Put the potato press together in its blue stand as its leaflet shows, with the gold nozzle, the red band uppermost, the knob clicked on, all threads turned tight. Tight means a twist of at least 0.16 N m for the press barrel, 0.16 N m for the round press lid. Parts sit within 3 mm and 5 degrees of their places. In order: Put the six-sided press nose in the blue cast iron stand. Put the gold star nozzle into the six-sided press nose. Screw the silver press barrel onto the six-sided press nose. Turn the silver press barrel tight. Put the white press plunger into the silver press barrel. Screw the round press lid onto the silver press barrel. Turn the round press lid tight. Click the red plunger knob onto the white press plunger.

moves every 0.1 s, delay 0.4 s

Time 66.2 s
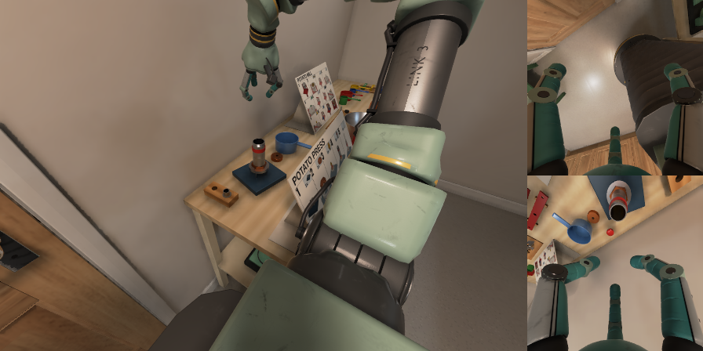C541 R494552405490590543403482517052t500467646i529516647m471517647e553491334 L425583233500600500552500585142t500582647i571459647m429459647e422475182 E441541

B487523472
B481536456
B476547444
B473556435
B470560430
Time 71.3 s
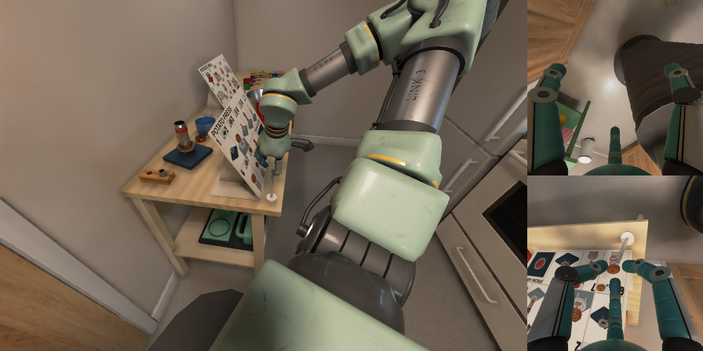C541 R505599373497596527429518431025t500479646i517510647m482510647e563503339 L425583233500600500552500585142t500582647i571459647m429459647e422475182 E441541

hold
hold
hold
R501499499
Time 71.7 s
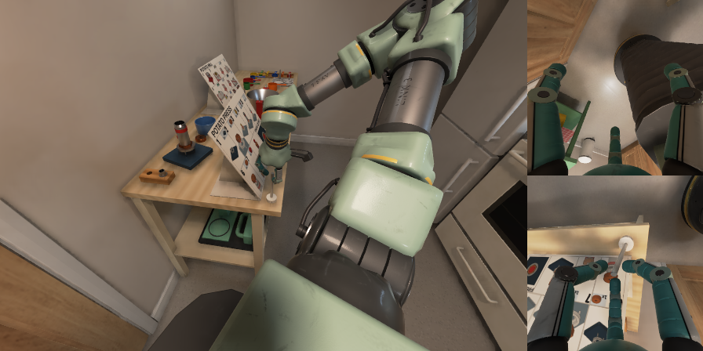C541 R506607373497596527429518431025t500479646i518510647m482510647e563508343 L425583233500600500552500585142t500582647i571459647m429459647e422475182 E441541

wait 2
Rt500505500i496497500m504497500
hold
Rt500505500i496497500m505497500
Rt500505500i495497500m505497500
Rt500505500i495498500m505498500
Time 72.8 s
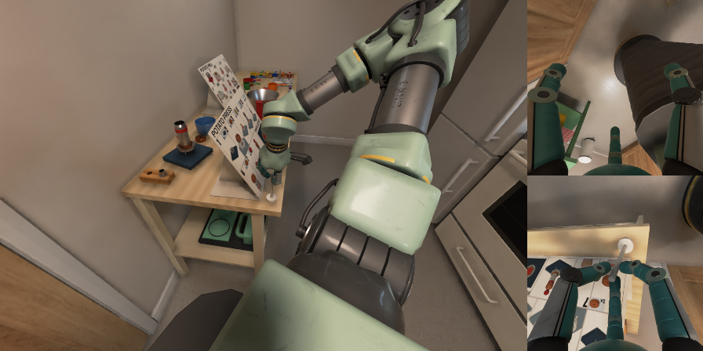C541 R506609373497596527429518431014t500485647i513507647m487507647e563510345 L425583233500600500552500585142t500582647i571459647m429459647e422475182 E441541

Rt500512493i486492490m516491489
Rt500513493
Rm515491490
R500493499
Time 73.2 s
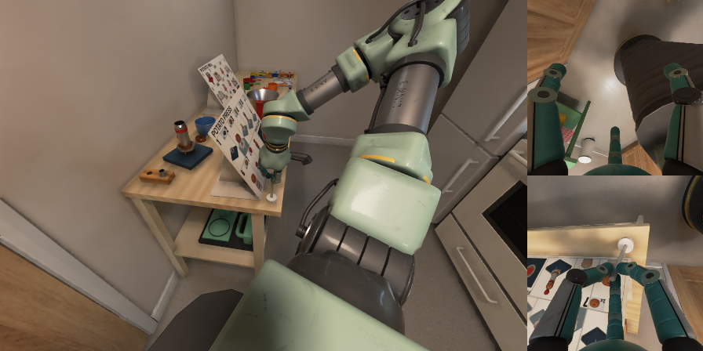C541 R506609373497596528429518431007t500488648i509505648m489506648e563510345 L425583233500600500552500585142t500582647i571459647m429459647e422475182 E441541

R500484498e498488493
R500469499
R500455498
R500444499
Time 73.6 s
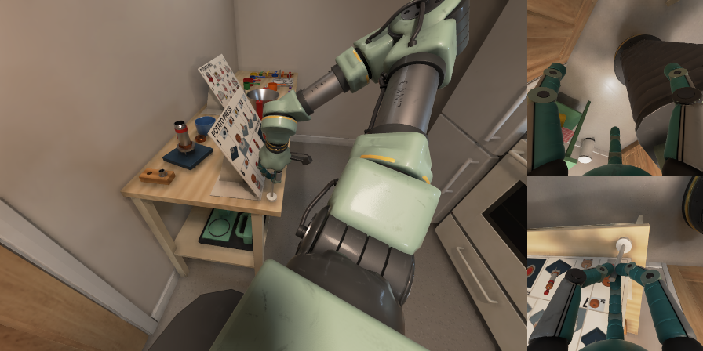C541 R506609373497596527429518431005t500489646i508505646m491506647e563510345 L425583233500600500552500585142t500582647i571459647m429459647e422475182 E441541

R500438498
R501436498
R500436498e508479472
R500436499e510487478
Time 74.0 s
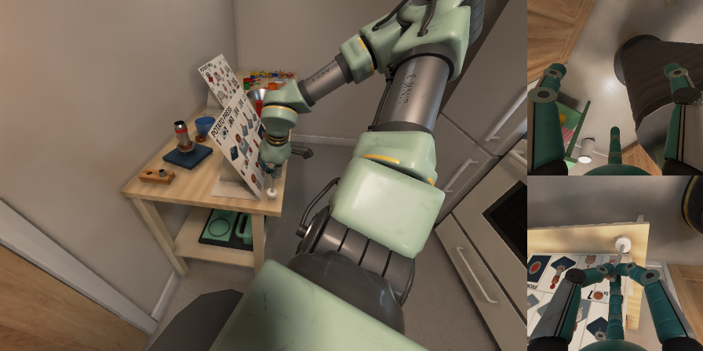C541 R506602373497596528429518431005t500489646i508505646m491506647e563505341 L425583232500600500552500585142t500582647i571459647m429459647e422475182 E441541

R500435499m514490490e511495485
R500435499t500512494i486492491m515489490e510499489
R500435498e506498492
R500436498t500514493i484491489m516488489e502497494
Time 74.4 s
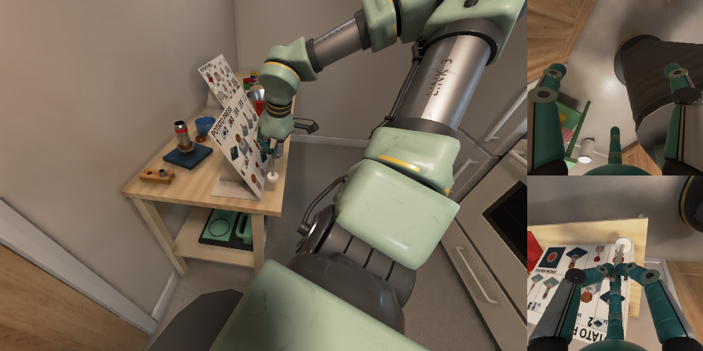C541 R506582373497596528429518432005t500489646i508505646m491506647e566496330 L425583233500600500552500585142t500582647i571459647m429459647e422475182 E441541

R500435498t500515492i482490488m518487487e498495496
R500438498t500516491i481490487m519486486e495496499
R500444498e493495500
R501453498e492494500
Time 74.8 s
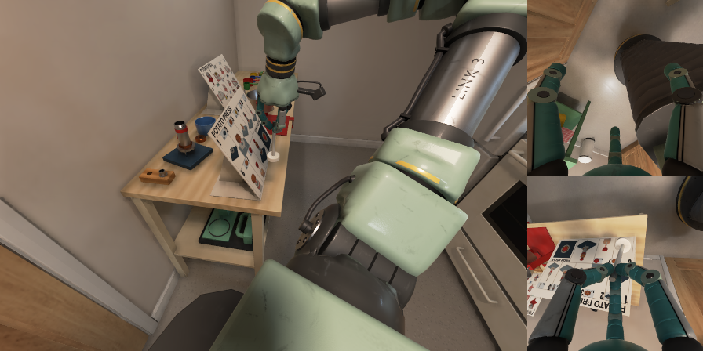C541 R505561373497596528429518431005t500489646i508504646m491506647e569494325 L425583233500600500552500585142t500582647i571459647m429459647e422475182 E441541

R501464499e492496502
R501475499t500511494i488493492m513490491e494498503
hold
hold
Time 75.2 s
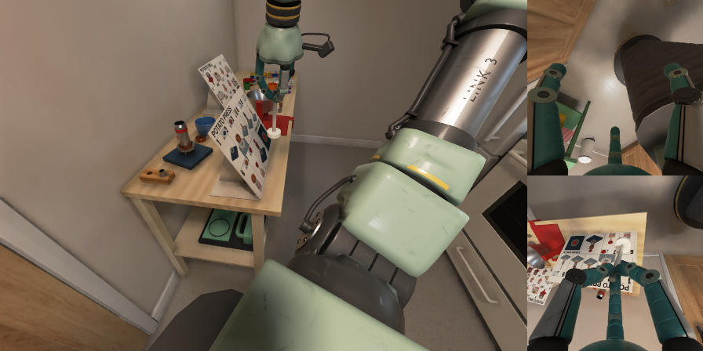C541 R505541373497596528429517431004t500489646i508505646m491505647e569493324 L425583233500600500552500585142t500582647i571459647m429459647e422475182 E441541

R500498498
hold
hold
hold
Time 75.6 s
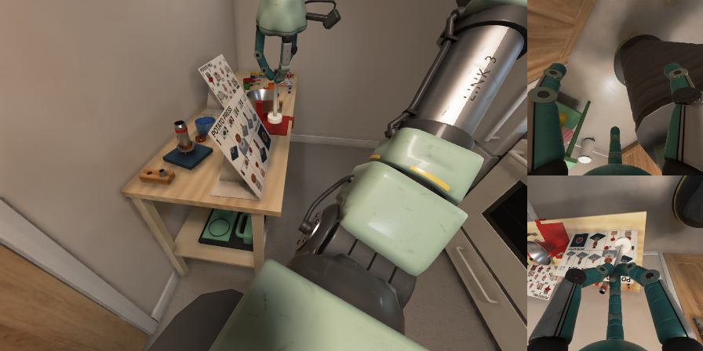C541 R506532373497596527429517431005t500489646i508505646m491505647e567492324 L425583233500600500552500585142t500582647i571459647m429459647e422475182 E441541

hold
B504496506
B512489516
B522480529
B530472541
B538465551
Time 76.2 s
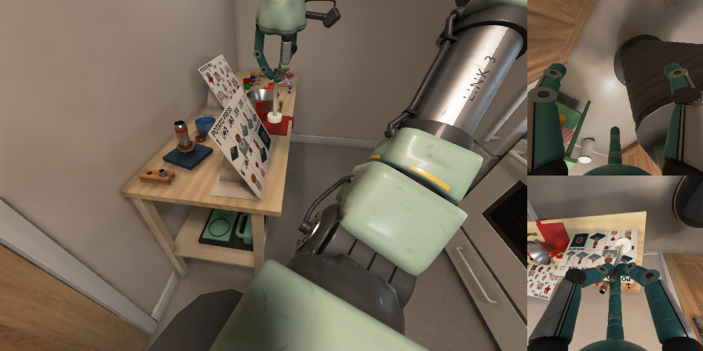C541 R505532373497596527429518431005t500489646i508505646m491505647e567492324 L425583233500600500552500585142t500582647i571459647m429459647e422475182 E441541

B545460559
B550456565
B553454569
B554453571
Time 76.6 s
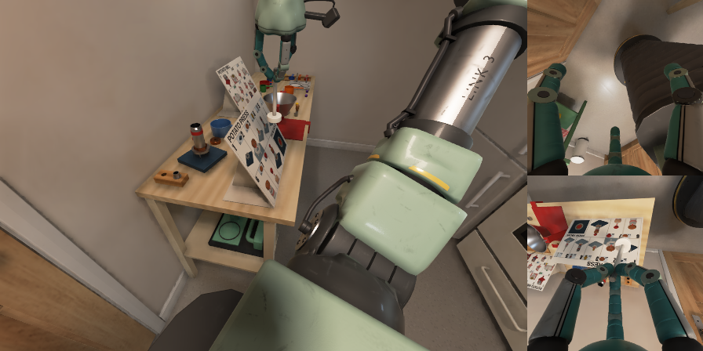C541 R505532373497596528429518432005t500489646i508505646m491505647e569492323 L424583233500600500552500585142t500582647i571459647m429459647e421475183 E441541

Ri488492492m513489491 B553454570
B550456567
B546459561
B540464553
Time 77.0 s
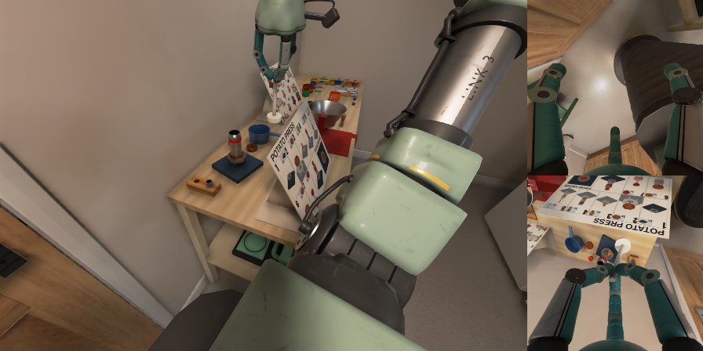C541 R505532373497596527429517431005t500489646i508505646m491505647e570492320 L424583233500600500552500585142t500582647i571459647m429459647e421475181 E441541

B533470543
B524478532
B515486520
hold
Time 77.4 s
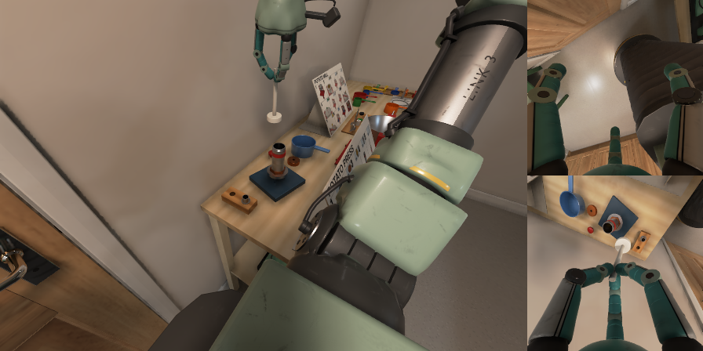C542 R505532372497596527429517431005t500489646i508504646m490505647e570492319 L425583232500600499552500585142t500582647i571459647m429459647e422475180 E441541

hold
hold
hold
hold
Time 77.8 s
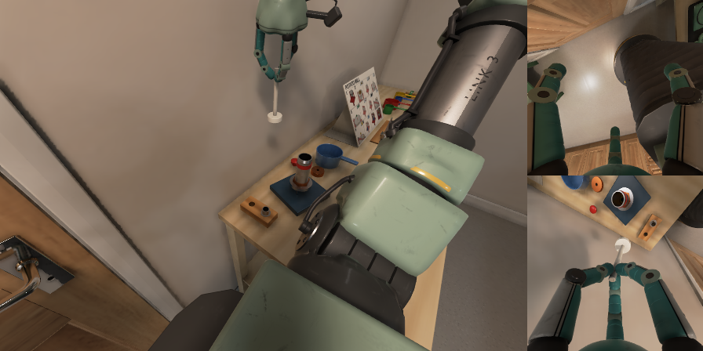C542 R506532372497596527429517431005t500489646i508504646m490505647e569492322 L425583231500600499552500585142t500582647i571459647m429459647e423475179 E441541

hold
hold
hold
hold
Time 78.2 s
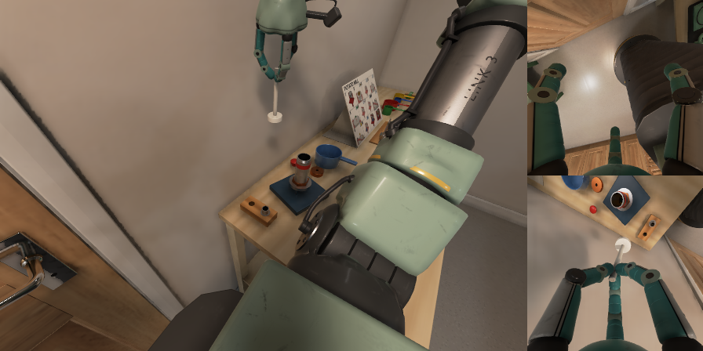C541 R506532373497596528429518431005t500489646i508504646m490505647e567492325 L425583233500600500552500585142t500582647i571459647m429459647e422475183 E441541

R510503500494498499500
R520511506488496497500 L500499499
R536524513480491496500
R548534517478487496500
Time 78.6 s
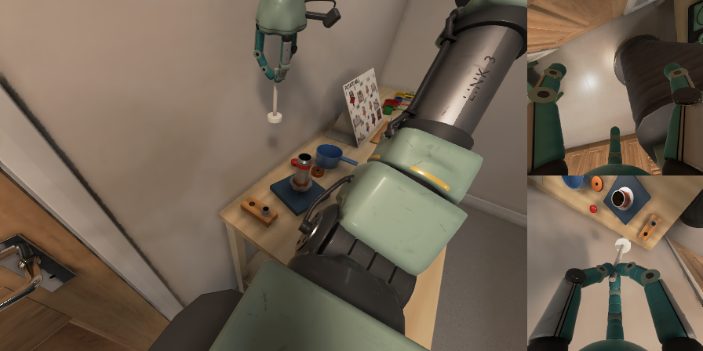C541 R506532373497596527429517431005t500489646i508504646m490505647e568492324 L425583233500600500552500585142t500582647i571459647m429459647e422475182 E441541

R557543517484482499500
R558549514495481502500t499513493i486492491m515487490
R550551509508482504500t499515492i484491489m517486488
R536549505516486505500t499517490i482490487m519486486
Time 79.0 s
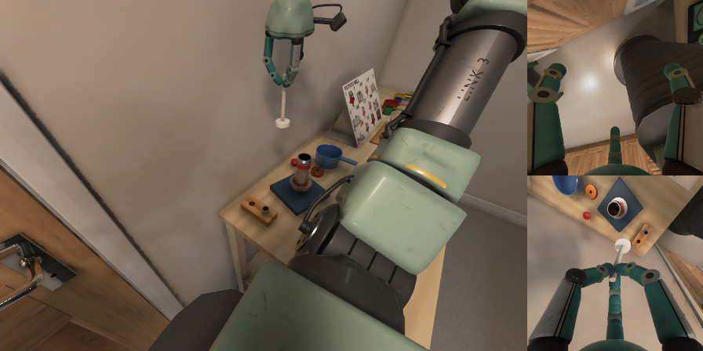C541 R512537375499599514434510426005t500489646i508504646m490505647e568493326 L425583233500600500552500585142t500582647i571459647m429459647e422475182 E441541

R520541502516491504500t499516491
R507531500t499516491
R501518499505498500500t499516491i483490488
hold
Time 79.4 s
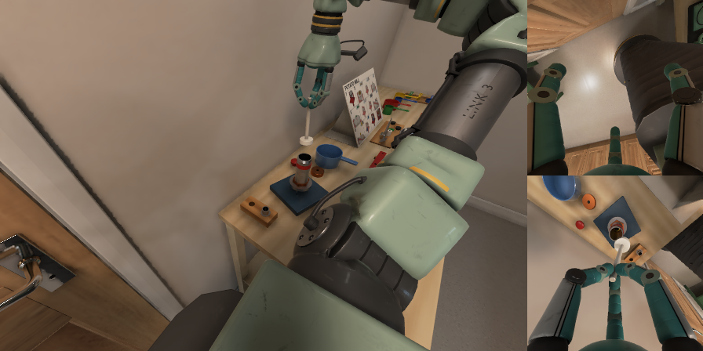C541 R530553380495600508450504413004t500489646i508504646m490505647e579505326 L425583233500600500552500585142t500582647i571459647m429459647e422475182 E441541

R500501499t499512494i489493493m513489491
Rt499512494
hold
Rt499512493
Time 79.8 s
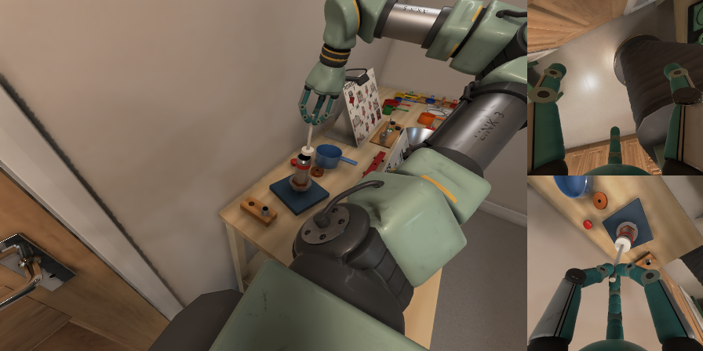C541 R533563381491598519455513412004t500489646i508504646m490505647e590516324 L424583233500600500552500585142t500582647i571459647m429459647e421475182 E441541

R499498497
R495499496
R494499495
hold
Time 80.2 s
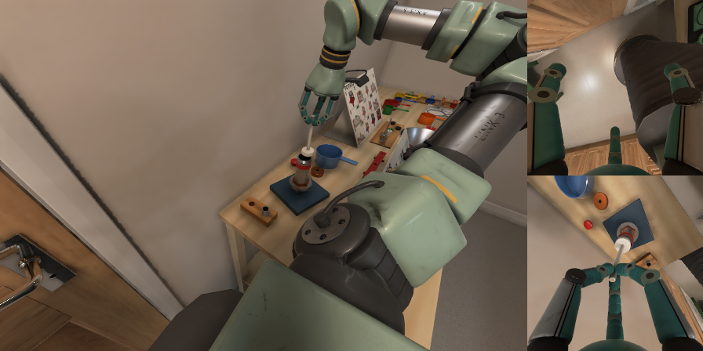C541 R533564381491598519455513412005t500489646i508504646m490505647e590517324 L424583233500600500552500585142t500582647i571459647m429459647e421475182 E441541

hold
hold
hold
R500499498
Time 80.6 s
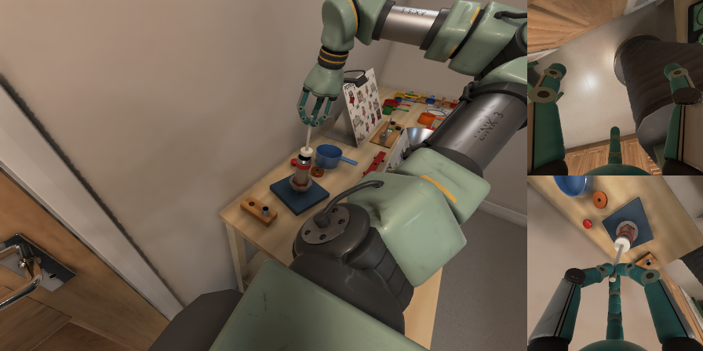C541 R531564380492598519455513412005t500489646i508504646m490505647e590517324 L424583233500600500552500585142t500582647i571459647m429459647e421475182 E441541

R500502499499500501500
R500504499
R501505500
R501505499499500501500
R501505499
R500505498
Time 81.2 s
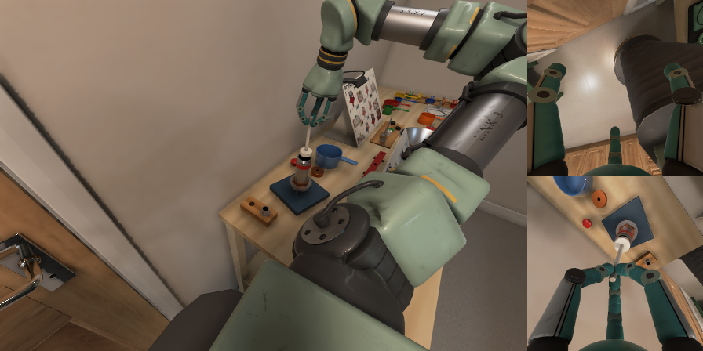C541 R531564380491598519455513412005t500489646i508504646m490505647e590517324 L424583233500600500552500585142t500582647i571459647m429459647e421475182 E441541

R500506498t499512494i490493494m514489490
hold
R501502499
hold
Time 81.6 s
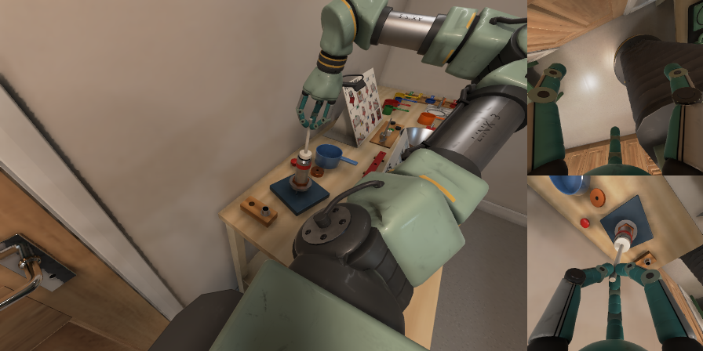C541 R531566380490598517455511411005t500489646i508504646m490505647e590518325 L424583233500600500552500585142t500582647i571459647m429459647e421475182 E441541

hold
hold
R500507498
R500516498e503512504
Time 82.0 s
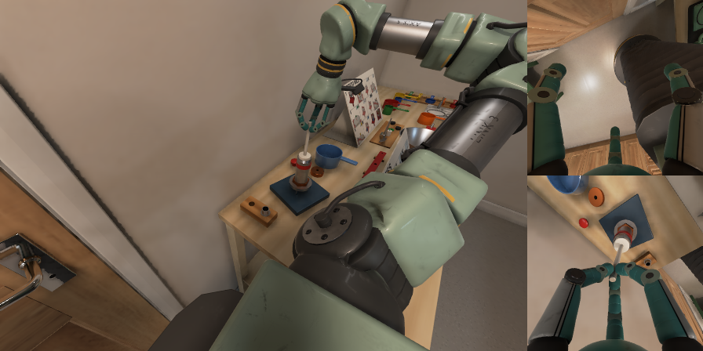C541 R531568380490598517455511411005t500489646i508504646m491505647e591519325 L424583233500600500552500585142t500582647i571459647m429459647e421475182 E441541

R500529498
R500536499
R501540498
R501538498t499513493i489494493
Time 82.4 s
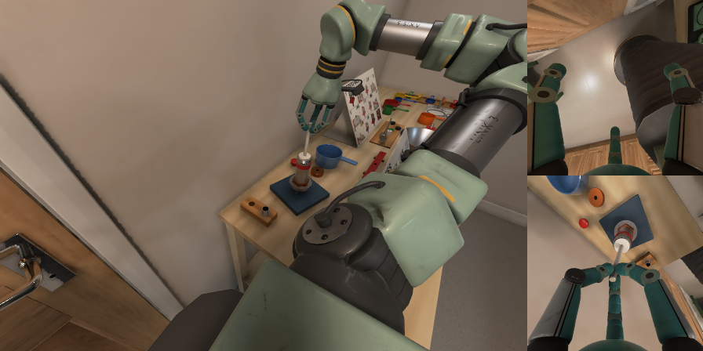C541 R531569380490598517455511411005t500489646i508504646m491505647e591519325 L424583233500600500552500585142t500582647i571459647m429459647e421475182 E441541

R501531498t499513493i488493492m515489489
R500522498t499514493i487493492m516488489
R500513498t499514493
Rt499514493
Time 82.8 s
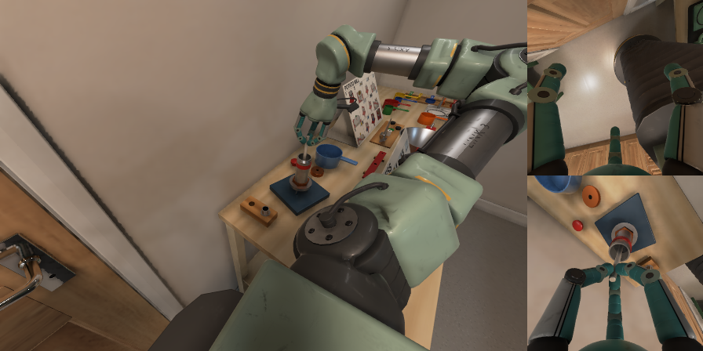C541 R531581380490598517455511411005t500489646i508504646m491505647e592525326 L424583233500600500552500585142t500582647i571459647m429459647e421475182 E441541

Rt499514493
Rt499514493
Rt499514493
Rt499514492
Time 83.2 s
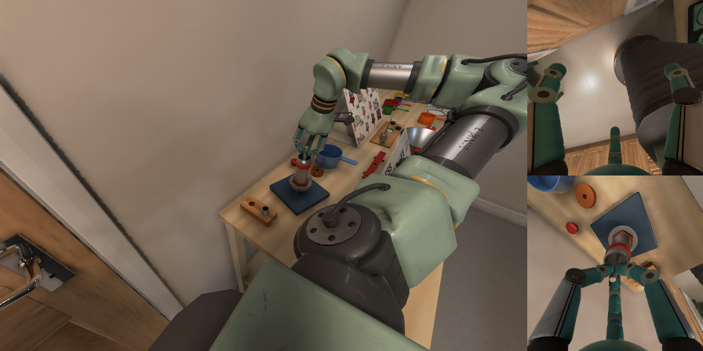C541 R531589380490598517455511411004t500489646i508504646m491505647e593528327 L424583233500600500552500585142t500582647i571459647m429459647e421475182 E441541

Re499496500
Re496486498
Rt499514493e492474496
Rt499514493e489467494
Rt499514493e486464493
R500498499t499514492e484464494
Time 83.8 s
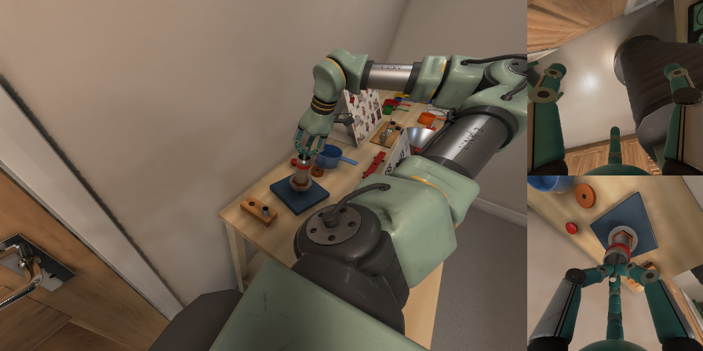C541 R531589380490598517455511411004t500489646i508504646m491505647e593528327 L424583233500600500552500585142t500582647i571459647m429459647e421475182 E441541

Rt499514492i488492492e482463494
Rt499514492e479463495
Rt499514492e479466495
Rt499514492
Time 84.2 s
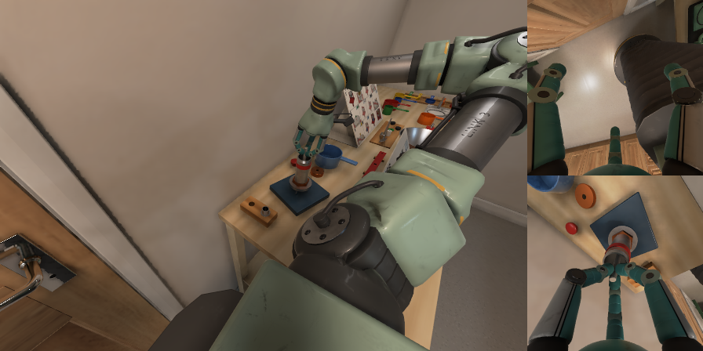C541 R531589380490598517455511411004t500489646i508504646m491505647e590519325 L424583233500600500552500585142t500582647i571459647m429459647e421475182 E441541

Rt499514492
Rt499514492
Rt499514492
Rt499514492
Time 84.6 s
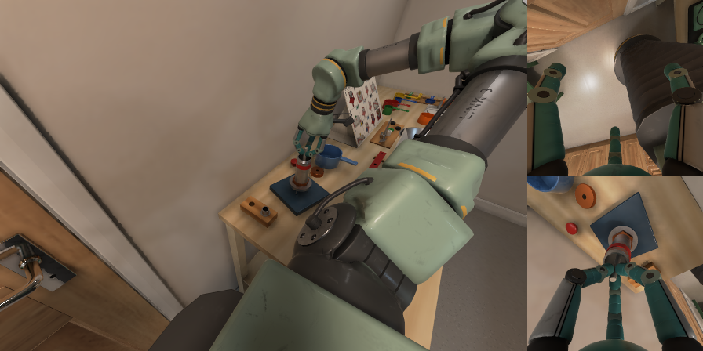C541 R531589380490598517455511411004t500489646i508504646m491505647e584507323 L424583233500600500552500585142t500582647i571459647m429459647e421475182 E441541

Rt499514492
Rt499513493i488493493m515488489
Rt499506497i494496497m508494496
Rt500499500i501500500m500500501
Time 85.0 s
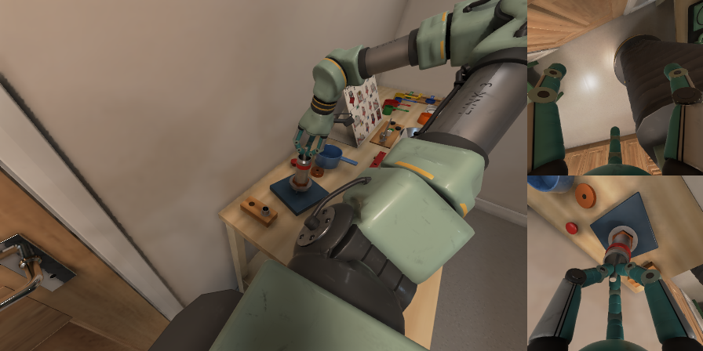C541 R531589380490598517455511411004t500489646i508504646m491505647e582505323 L424583233500600500552500585142t500582647i571459647m429459647e421475182 E441541

Rt500498500i501501500m499501500
R500498499t500498500i502501500m498501500
R500492499t500497500i503502500m497502499
R500482499t500492500i508505500m492505499
R503474501502499499500t500484500i515509500m486508499
R507471506504497497500t500478500i520512500m480511500
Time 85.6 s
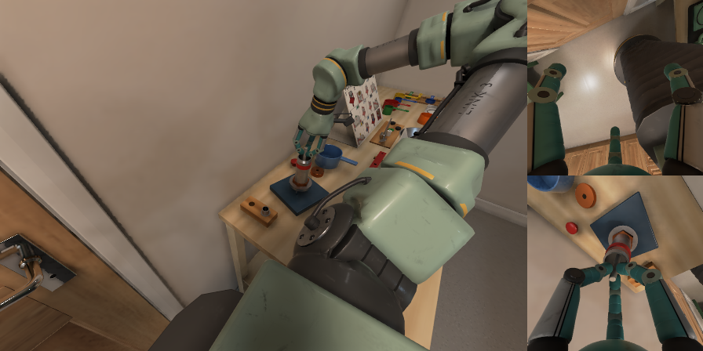C541 R531589380490598517455511411008t500487647i510505647m489506648e583505323 L424583233500600500552500585142t500582647i571459647m429459647e421475182 E441541

R516478518508492493500t500480500i519511500m482511500
R528489533512485488500
R537507545513477484500m494504500
R542525551511470481500i503502500
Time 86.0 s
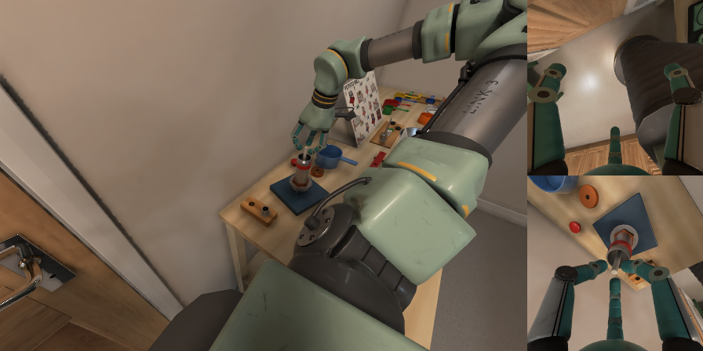C541 R532584381490598518456512411031t500475647i520511647m480512646e582503321 L424583233500600500552500585142t500582647i571459647m429459647e421475182 E441541

R540543548504466481500
R535556542497463482500
R527566533489462486500
R520572525483463491500
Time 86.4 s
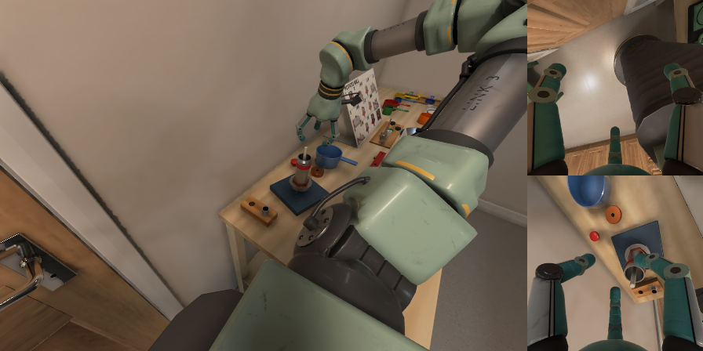C541 R540582392499596529474528407065t500459647i535520647m465520647e581501321 L424583233500600500552500585142t500582647i571459647m429459647e422475183 E441541

R514570517480467496500
R509564510480474500500
R505551505483481502500
R502538501487488503500
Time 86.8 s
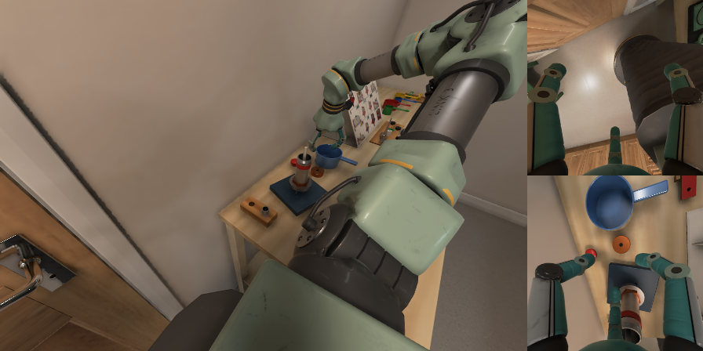C541 R551600405505597525518524405066t500459647i536521647m465521647e579510332 L424583233500600500552500585142t500582647i571459647m429459647e421475182 E441541

R501523499
R501511498497497501500
hold
hold
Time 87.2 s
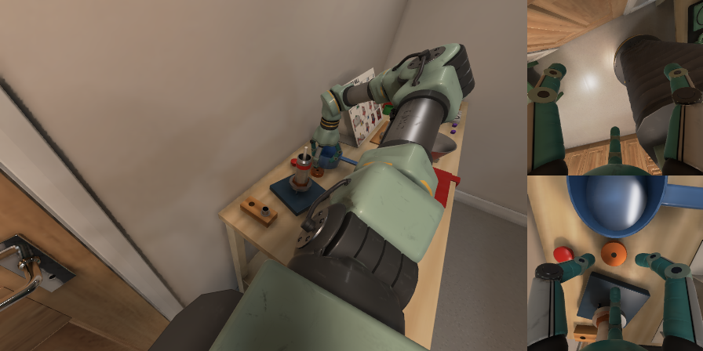C541 R554621408501600504545504411066t500459647i536521647m465521647e575528345 L424583232500600500552500585142t500582647i571459647m429459647e421475182 E441541

R500498499
hold
R500499500
R500504501
R501510503
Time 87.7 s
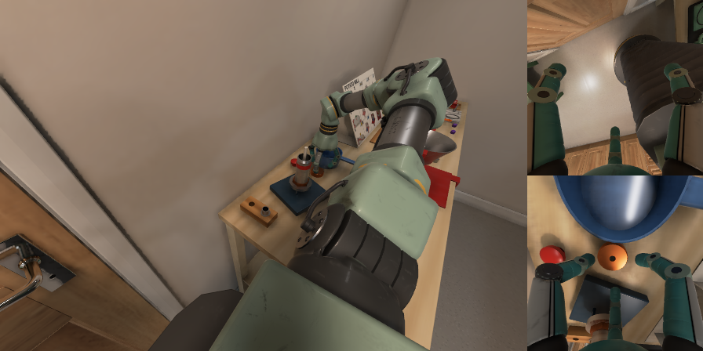C541 R554625408499600500549500413066t500459647i536521647m465521647e574534348 L424583232500600500552500585142t500582647i571459647m429459647e421475182 E441541

R501517504
R501520503
R501518502
R500514500
R500508499
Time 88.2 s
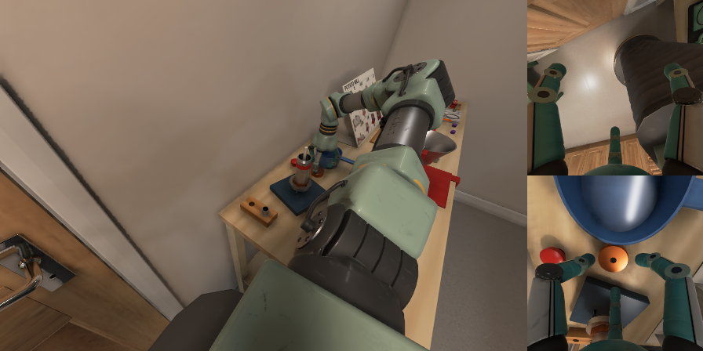C541 R554627409499600500549500413066t500459647i536521647m465521647e573535349 L424583233500600500552500585142t500582647i571459647m429459647e421475182 E441541

hold
hold
hold
R501498499t500501500i499499500m501499500
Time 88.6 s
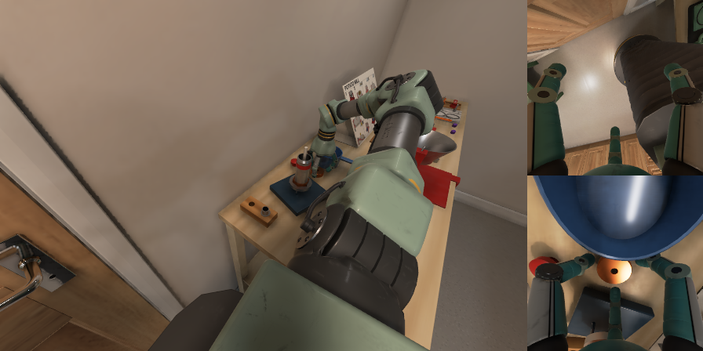C541 R554633410499600500549500413066t500459647i536521647m465521647e572539351 L424583232500600500552500585142t500582647i571459647m429459647e421475182 E441541

Rt500505500i495497500m504497500
hold
Rt500505500i495497500m504497500
Rt500505500i495497500m505498500
Rt500505500i495497500m505498500
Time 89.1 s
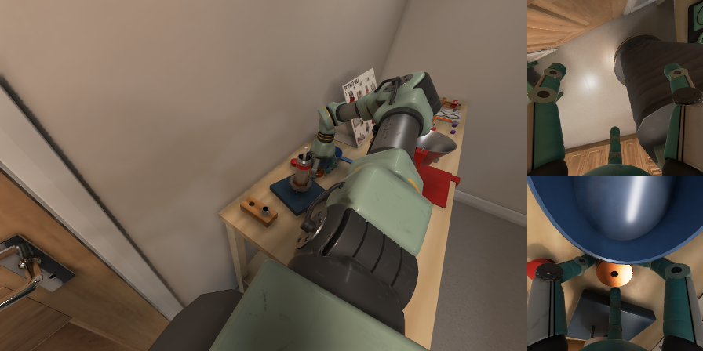C541 R554634410499600500549500413065t500459647i535520647m465520647e572540351 L424583232500600500552500585142t500582647i571459647m429459647e421475182 E441541

Rt500505500i495497500m505498500
Rt500504499i495497499m504497499
Rt500510496i487493495m512493495
Rt500516494i480489491m520488491
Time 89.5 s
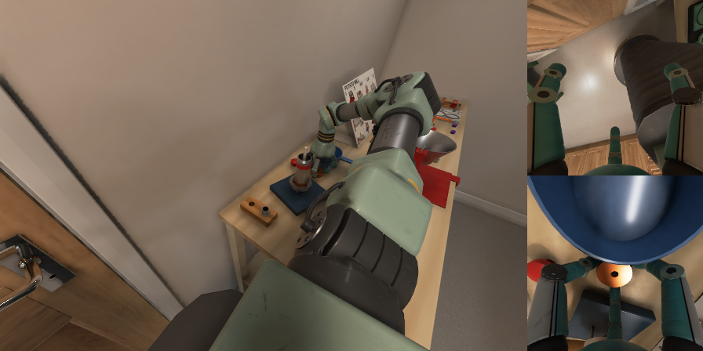C541 R554634410499600500549500413053t500465647i529517647m470517647e572540351 L424583232500600500552500585142t500582647i571459647m429459647e421475182 E441541

Rt500517494i478488490m521488491
hold
Ri480488491
R500492498501499499500
R500483497504497499500
R498466495509491497500
R494450490516483496500e515453474
